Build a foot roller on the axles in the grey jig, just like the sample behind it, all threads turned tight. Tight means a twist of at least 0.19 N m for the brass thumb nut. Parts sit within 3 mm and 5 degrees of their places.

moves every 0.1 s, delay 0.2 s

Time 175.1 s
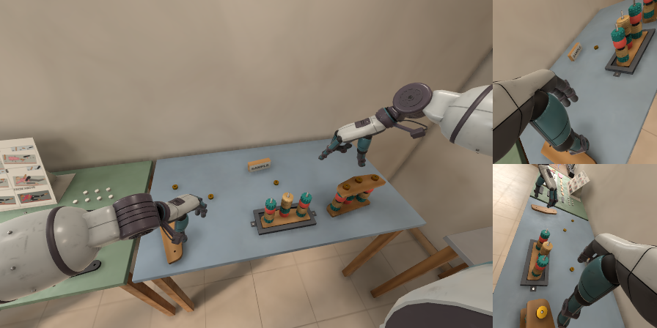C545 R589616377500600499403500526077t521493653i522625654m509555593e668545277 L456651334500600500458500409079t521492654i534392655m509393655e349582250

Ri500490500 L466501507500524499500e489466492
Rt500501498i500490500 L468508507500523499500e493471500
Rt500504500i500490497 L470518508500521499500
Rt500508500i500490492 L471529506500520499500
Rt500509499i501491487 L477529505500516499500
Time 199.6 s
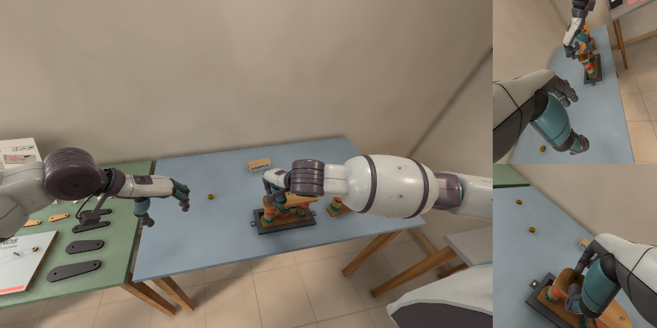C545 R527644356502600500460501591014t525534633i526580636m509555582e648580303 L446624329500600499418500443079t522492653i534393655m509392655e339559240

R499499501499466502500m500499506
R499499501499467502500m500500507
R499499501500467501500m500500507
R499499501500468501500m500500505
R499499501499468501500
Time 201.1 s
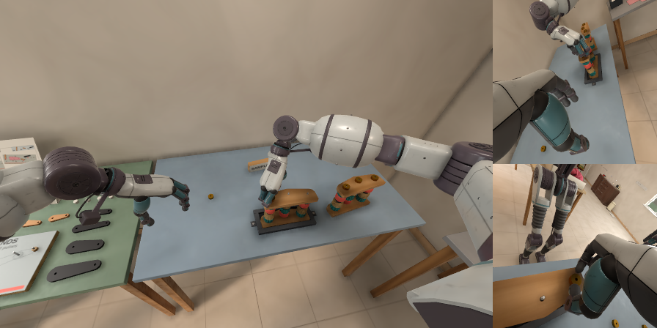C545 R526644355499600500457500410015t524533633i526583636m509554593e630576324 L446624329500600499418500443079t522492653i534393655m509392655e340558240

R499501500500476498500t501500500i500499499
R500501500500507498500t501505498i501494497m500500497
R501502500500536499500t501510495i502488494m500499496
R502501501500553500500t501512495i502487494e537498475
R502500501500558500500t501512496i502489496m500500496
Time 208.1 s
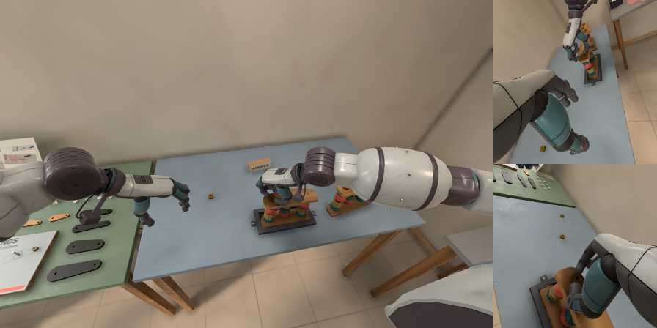C545 R527646356500600499429501571010t524536633i526578635m509555581e653575298 L446624329500600499418500443079t522492653i534393655m509392655e340559240

R501501499501547500500
R501500498501550499500t501503499i501496499e464544518
R500500498501549498500i500497499
R500500499501533498500t500501500i500499500
R500499499500511498500t499500500i500500499m500500501
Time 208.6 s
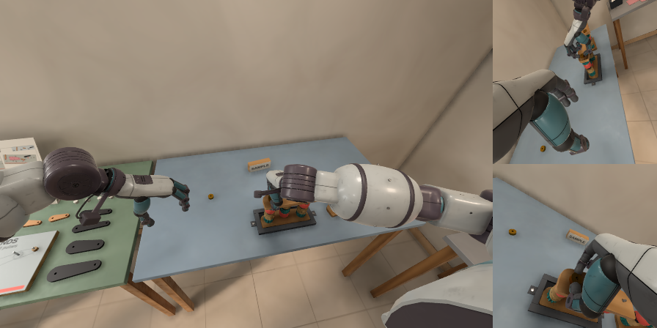C545 R528645355498600499504501600010t524536633i527577635m509556580e643591302 L446624329500600499418500443079t522492653i534393655m509392655e340558240

R501498500500483499500t500499500i500501500e515481497
R500497501500460499500t500499500
R501496501500451500500t500498500i500501500
R500497501500451501500t500496500i500502499
R500497501500453502500t500497500i500503500e527458487
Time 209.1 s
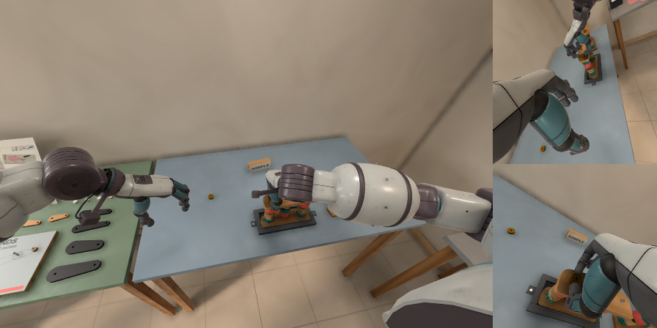C545 R527645355501600499486501599012t524535633i526579636m509556581e642592303 L446623329500600499418500443079t522492653i534393655m509392655e339558240

R499498501500459502500t500499500
R499498502499464502500t500501500i499502500m500499503
R499500501499466502500m500499507
R500499501499466502500m500499509
R500500501499466501500i500501500m500500507
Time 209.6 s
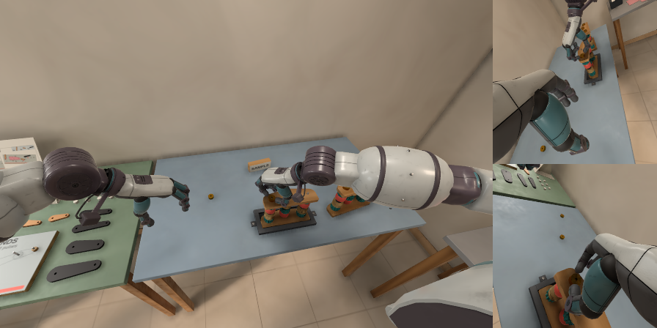C545 R527644356501600500421501561016t524533633i526582635m509555582e653574299 L446624329500600499418500443079t522492653i534393655m509392655e340558240

R499499501499467501500m500500505
R498500500499466501500m500500503
R498500500499463501500
R498500500499460500500e479510523
R498499500499456500500m500500501
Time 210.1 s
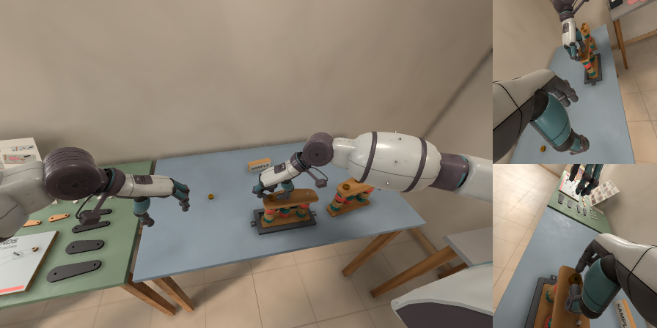C545 R527644356500600500400500503016t524533633i526583635m509554592e651572303 L446624329500600499418500443079t522492653i534393655m509392655e340558240

R498499500499450500500
R497500499499444499500
R497501498500441499500e452511540
R498502498500440499500t500503500i500497500
R499502499500441498500t500505500i500495500
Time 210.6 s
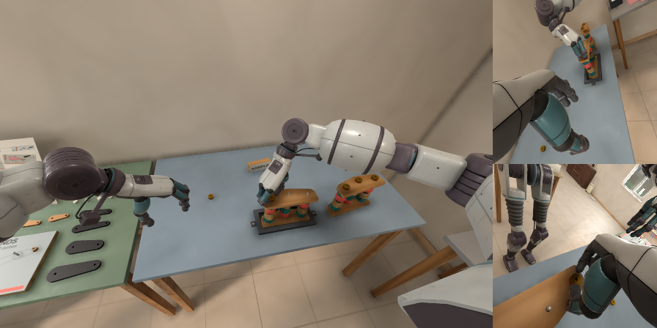C545 R526644355499600500435500424016t524533633i526583635m509554593e635580317 L446624329500600499418500443079t522492653i534393655m509392655e339558240

R499503498499450498500e460503526
R499502499499472498500t500499500i500499500
R500501500500500498500t501505498i501495498m500500498
R501502500500530499500t501511495i502489494m500499496
R502501501500550499500t502515494i503486493
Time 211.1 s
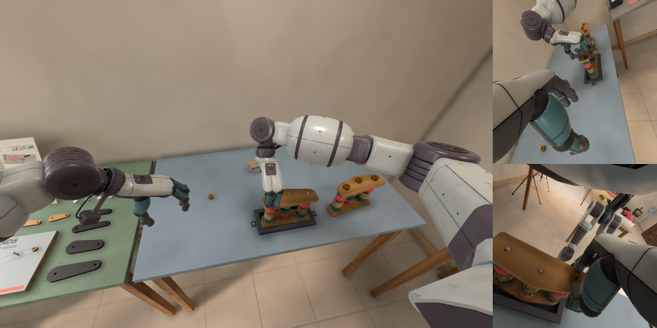C545 R526645355500600500507500400011t524536633i526580635m509554593e617582332 L446624329500600499418500443079t522492653i534393655m509392655e340558240

R502500501500558500500t502512495i502490495m500500496e544494469
R502500501500559501500t502512496i502489496m500500496
R502500501500559502500t502510496i501490496m500500496
R502500500500557502500t502509497i501491497m500500496e545484462
R502500500501550502500t502507497i501493497m500500496
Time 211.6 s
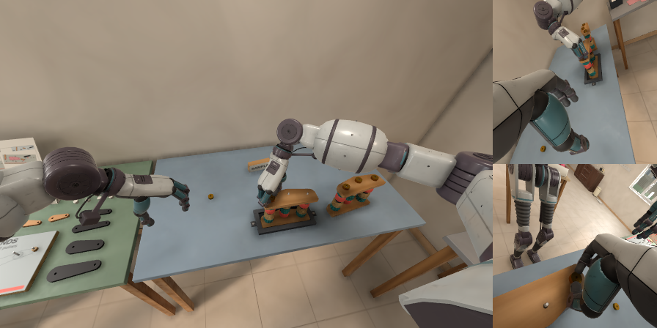C545 R526646356502600499425501434007t523538632i527578634m509554587e632580320 L446624329500600499418500443079t522492653i534393655m509392655e339558240

R502500500501544501500t502506498i501494498m500500496
R501500499501540501500t502505498i501495498m500500496
R501500499501537502500t502504499i501496499m500501497
R501500499501534502500t502504499e513502480
R501500499501533501500i500497499m500502499
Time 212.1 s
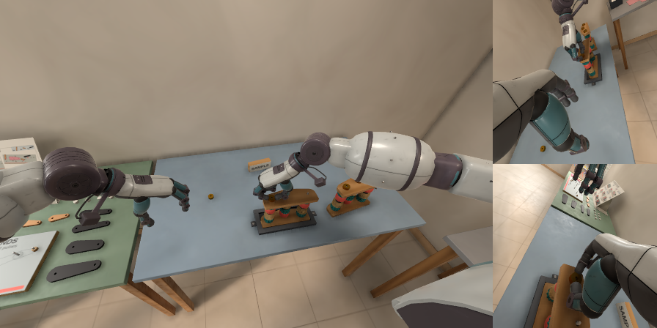C545 R527646356501600499401502513008t523537632i526578635m509554580e649573305 L446624329500600499418500443079t522492653i534393655m509392655e340558240

R501501498501534501500t502503499m500501499
R500500499501534500500i500498499
R500500499501534500500
R500500499501537500500i500497499
R500501498501542500500t501504499
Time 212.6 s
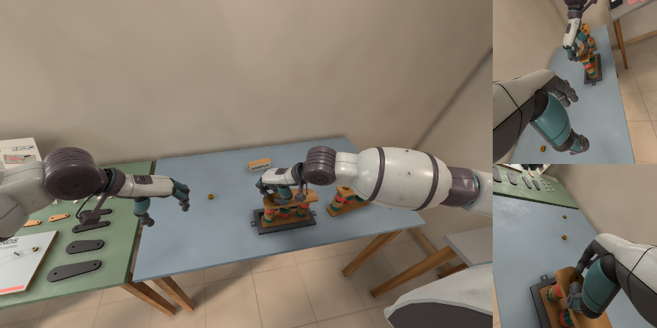C545 R527646356500600499427501568010t524537632i526578635m509556579e653576298 L446624329500600499418500443079t522492653i534393655m509392655e340558240

R500500499501546500500i500496499
R500500499501549499500e467541517
R500501498501550499500t501505499i501495498
R499500499501538498500e462535518
R499500499500519498500
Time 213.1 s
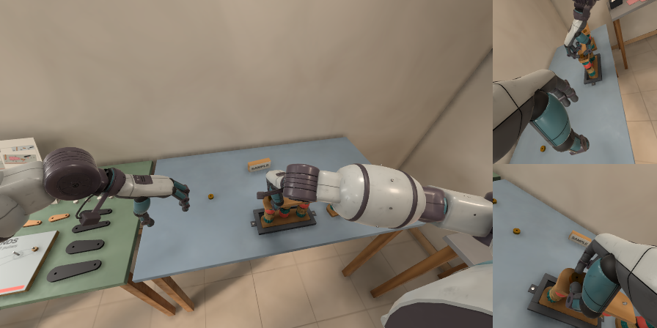C545 R528646355498600499499501600009t524537633i526578635m509556579e644591300 L446624329500600499418500443079t522492653i534393655m509392655e339558240

hold
Rt502504499i501497499
Ri500497499
Rt501502500i500498500
R500499501t499500500i500499500
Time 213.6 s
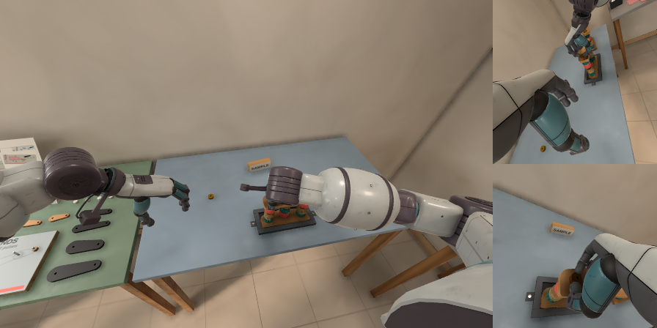C545 R528646355499600500524501597009t524537633i527578635m509556579e634601305 L446624329500600499418500443079t522492653i534393655m509392655e339558240

R500498501500486500500t499499500i500500499
R500497501500465500500i500501499
R500496501500452500500t500499499
R501497501500450501500t500498500i500502500e538450485
R500498501500452502500t501497500i500503500m500500501
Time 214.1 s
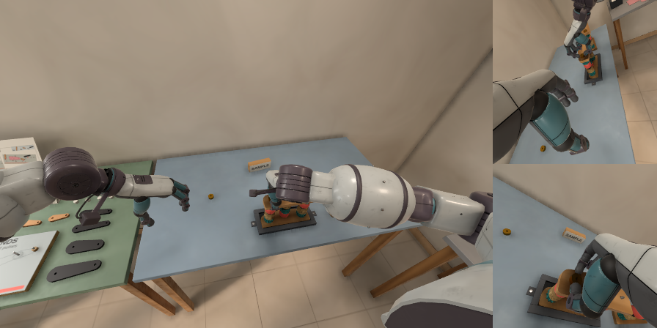C545 R528645355501600499492501600011t523536633i526579635m509556579e641595303 L446624329500600499418500443079t522492653i534393655m509392655e340558240

R499498502500457502500i500503500m500499506
R499498502499462502500
R499499501499465502500m500500507
R499499501499466502500m500500507
R499500501499466501500m500500507
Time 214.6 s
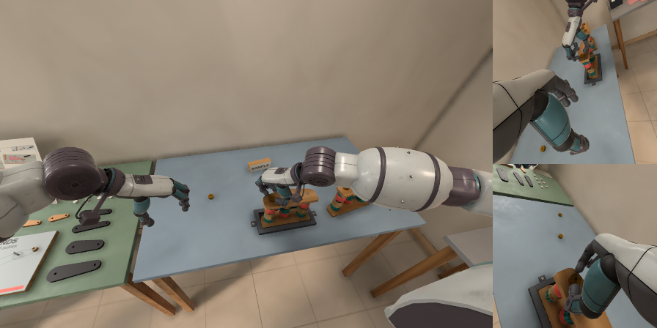C545 R527644356501600500423501564015t524533633i526582635m509555584e653575298 L446624329500600499418500443079t522492653i534393655m509392655e340558240

R499500501499466501500
R498500500499466501500m500500503
R498500500499464501500
R499500500499461500500
R498500500499458500500e474511526
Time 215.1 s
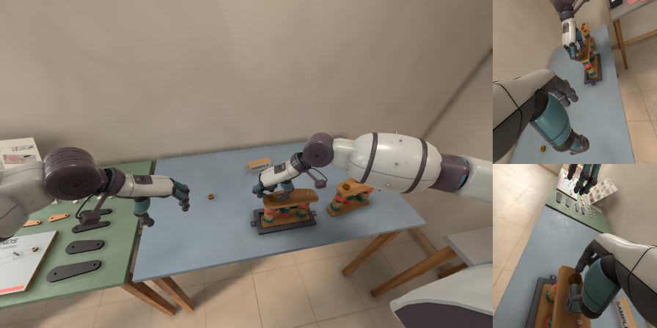C545 R527644356500600500400500506015t524533633i526583635m509555592e651573302 L446624329500600499418500443079t522492653i534393655m509392655e340558240

R498500500499451500500
R498499499499444499500
R497501498499441499500e452514540
R497502498500441499500t500502501i500499501
R498503498500441498500t500505501i500496501
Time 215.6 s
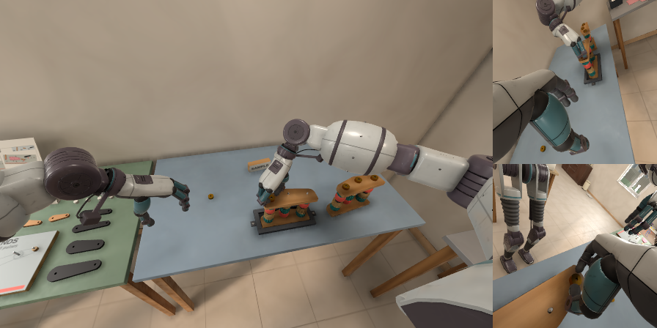C545 R526645355499600500432500427015t524533633i526583635m509555593e636580317 L446624329500600499418500443079t522492653i534393655m509392655e339558240

R499503498500446498500e457502530
R499502499499467498500t500499500i500499500
R500501500499493498500t500503498i501497498m500500499e492493507
R501501500500524498500t500508496i501492496m500499496
R501500501500547499500t501511495i502490495
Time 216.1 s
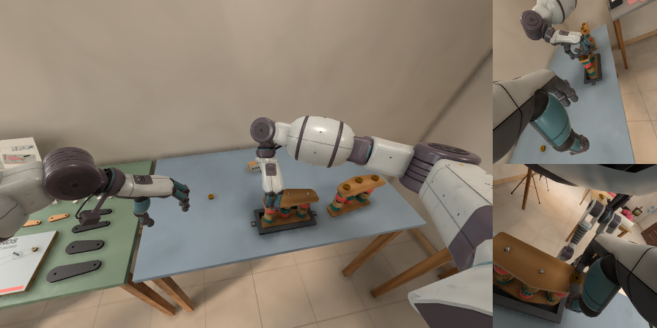C545 R526645355499600500507500400012t524535634i526580636m509555593e617582331 L446624329500600499418500443079t522492653i534393655m509392655e340558240

R502502500500557500500t501507497i501492496m500500496e544496470
R502501501500559501500t502507498m500500496
R502501501500560501500t502508498i501493497m500500496
R502500501500558502500t502510497i501491497m500500496e546485461
R502500500501551502500t502509497m500500496
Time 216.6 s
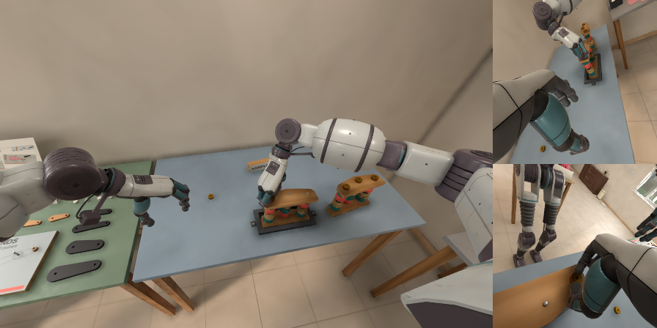C545 R526646356502600500428501431008t523538632i526578634m509554587e632580321 L446624329500600499418500443079t522492653i534393655m509392655e339558240

R502501500501543502500
R502501500501539502500t502507498i501493497m500500496
R501501499501537502500t502506499i501494498m500501497
R501501499501535502500t502505499i501495498e514502480
R501501499501534501500t502504499m500501498e510510481
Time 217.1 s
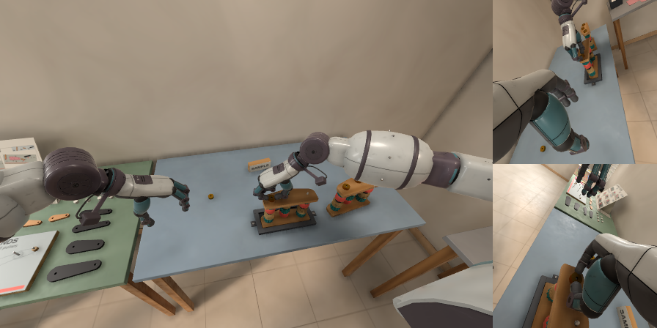C545 R527646356501600499400501509008t523538632i526578635m509554581e649573306 L446624329501600499418500443079t522492653i534393655m509392655e340559240

R501501499500534501500i501496499m500501499
R501501499501534500500t502503500
R501502499501535500500
R500501499501537500500i500497499
R501501499501541500500t501503499
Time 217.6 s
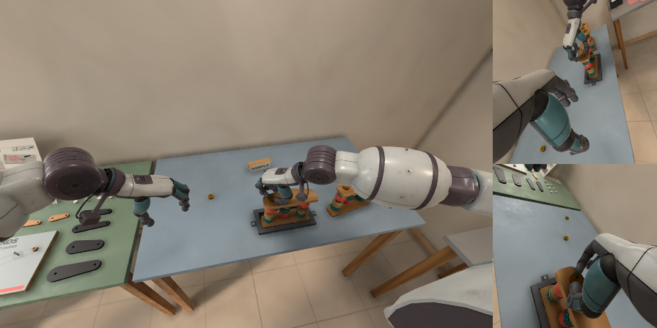C545 R527646356500600499425501566009t524538633i527578635m509556579e653575298 L446624329500600499418500443079t522492653i534393655m509392655e340558240

R501501499501545499500
R500501498501548499500e468542514
R500501498501550499500e459543521
R500500499501542499500t501501500i500498499
R499500499501523498500t500501500i500499500
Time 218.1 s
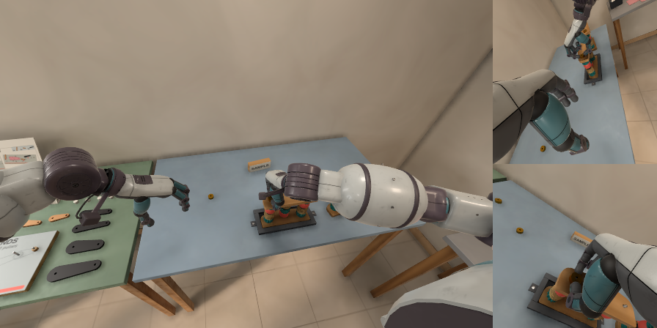C545 R528646355498600499495501600009t524537633i526578635m509556579e645591300 L446624329500600499418500443079t522492653i534393655m509392655e339559240

R499499500500497498500t500499500i500501500
R500498501500470498500i500501500
R501497501500454499500t500499500i500501500e540452486
R501497501500450500500t500499500i500502500
R500497501500452502500t500497500i500503500
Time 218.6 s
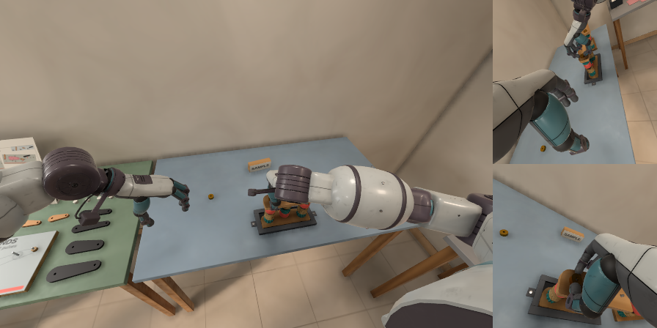C545 R528645355501600499495501600012t524536633i526579635m509556579e640596303 L446624329500600499418500443079t522492653i534393655m509392655e340558240

R499499501500456502500t500498500i500503500m500499505
R499498502500461502500m500499507
R499499501499464502500m500498509
R500500501499466501500m500500507
R500499501499466501500m500500506
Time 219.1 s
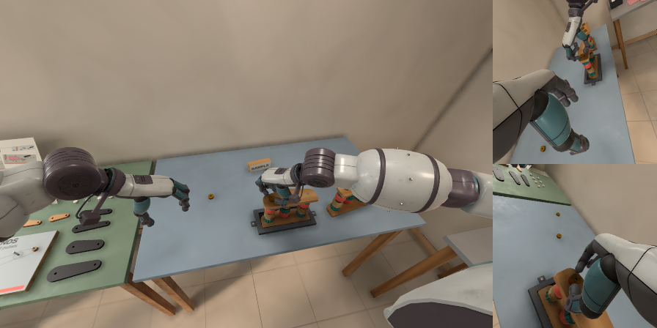C545 R527644356501600500425501566015t524533633i526583635m509555584e653576298 L446624329500600499418500443079t522492653i534393655m509392655e340558240

R499499501499466501500m500500505
R498500501499466501500
R498501500499464501500
R498500500499461500500e482508521
R498499500500458500500
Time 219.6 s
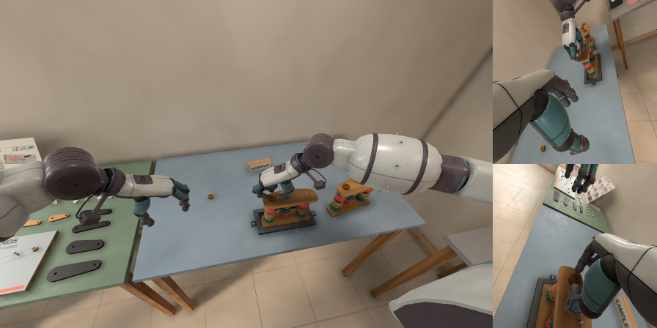C545 R527644356500600500400500509015t524533633i526583635m509554593e651573302 L446624329500600499418500443079t522492653i534393655m509392655e340558240

R498499500499452500500
R498501499499446499500
R497501499499442499500e453514539
R498502498499440499500t500501500i500499500
R498502498500440498500t500504500i500496500
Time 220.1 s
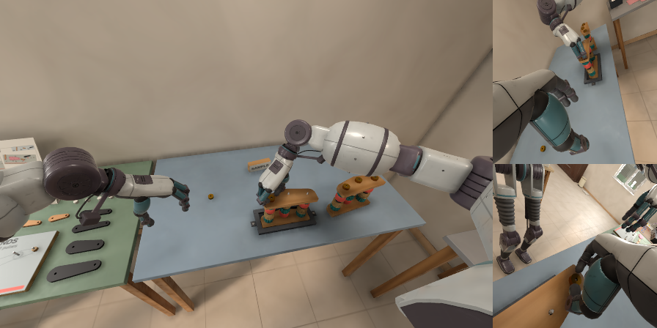C545 R526644355499600501429500430015t524533633i526583635m509554593e637580315 L446624329500600499418500443079t522492653i534393655m509392655e339558240

R499503498500443498500i500497499m500500499e455503531
R499502499500462498500t500500501i500499500m500501500e471496522
R500502499499487498500t500499500i500499500e489493510
R500502500499519499500t501506498i501493498m500500498
R501500501500544499500t501513495i502487495m500499496
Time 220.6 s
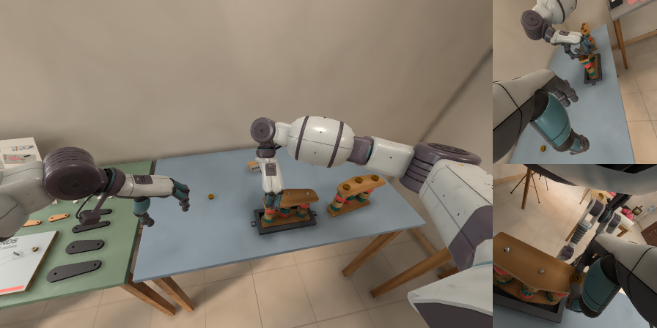C545 R526646355499600500508500400012t524535633i526580635m509554592e617582331 L446624329500600499418500443079t522492653i534393655m509392655e340558240

R502501501500556500500t502514494i503486493e542496472
R502500502500559501500t502514495i502487495m500500496
R502500501500560501500t503512496i502489496m500500496
R503500501500559501500t502510497i501490496m500500496e547485460
R503500500501552502500t502508497i501492496m500500496
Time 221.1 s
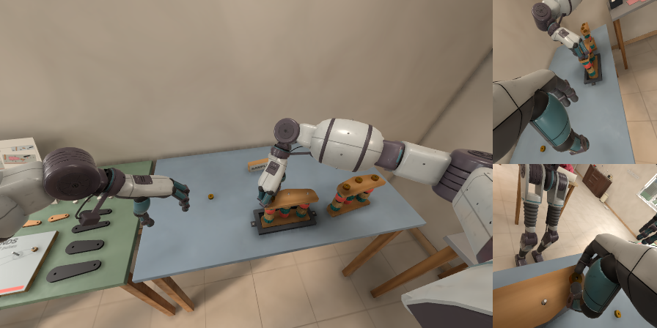C545 R526646355502600499431501428008t523537632i526577635m509554588e631580322 L446624329500600499418500443079t522492653i534393655m509392655e339558240

R502501500501544502500t502506498i501494497m500500496
R502501500501540502500t502504498i501495498m500500496
R502500500501537501500t502503499i501496499m500500496
R501500499501535501500i501497499m500501497e515499480
R501500499501534501500t501502500e511508480
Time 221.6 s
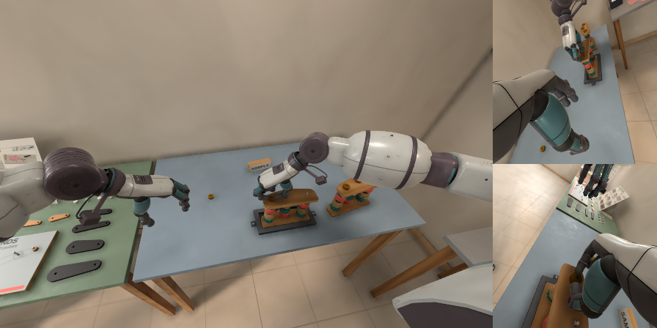C545 R527646356501600499400501507009t524537633i526578635m509554581e648573306 L446624329500600499418500443079t522492653i534393655m509392655e340559240

R501500498501534501500i500497499m500501500
R501500498501534500500
R501501499501535500500m500500501
R501500500502536500500t501502499m500500501
R501500499501540500500m500500502
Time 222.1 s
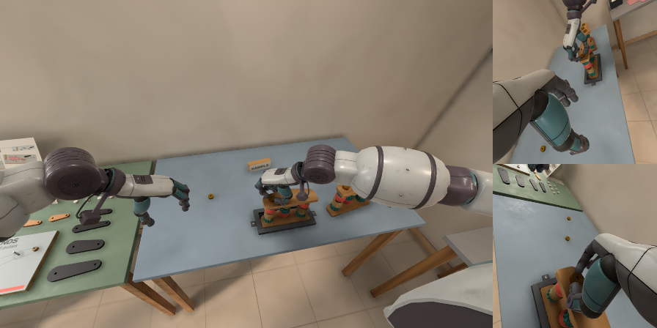C545 R527646356500600498423501564010t524537633i526578635m509555579e653576298 L446624329500600499418500443079t522492653i534393655m509392655e340558240

R501500498501544500500
R501501498501548499500e470542513
R500501498501552499500t501503499e459545521
R500500499501546498500m500500499
R500500499501526498500m500500498
